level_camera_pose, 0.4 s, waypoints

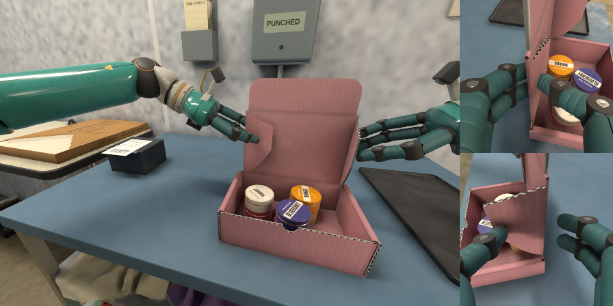R 230 114 288, -80 47 37, 42 1 91, 50, tips 0 -38 146, 12 29 146, -12 29 146. L 47 116 349, 88 47 -9, -11 0 -99, 0, tips 0 8 142, 12 -8 145, -12 -9 145. Base. Head 16 23. Camera 265, 0 40 92, 100 0 0
R558528322420547537542501591050t500500500i500500500m500500500 L512529337588547491489500401000t500500500i500500500m500500500 B500500500 E500500

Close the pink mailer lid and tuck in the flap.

R562520323421547540541493591040t500510499i500499500m500499500 L512529337588547491490500401000t500478487i500522487m500524486
